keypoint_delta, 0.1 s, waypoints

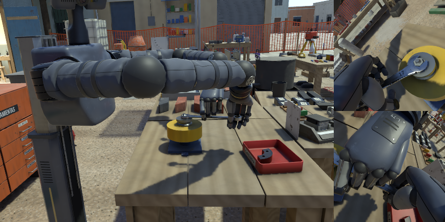R 203 314 851, -12 99 5, 36 0 93, 0, tips 16 43 124, 22 54 127, 4 48 124, -12 45 121, -28 49 109. L 125 305 883, -2 100 -5, 36 6 93, 21, tips 17 -22 106, 17 -72 107, 6 -43 74, -10 -40 66, -21 -39 59. Base. Camera 415, -1 29 96, 100 5 0

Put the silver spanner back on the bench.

R494500487500500502500500502t501511495i498487495m499498499r500501500l500500500 L498500496503500504497500496t500500500i500499501m500500500r500500500l500500500 B500500500
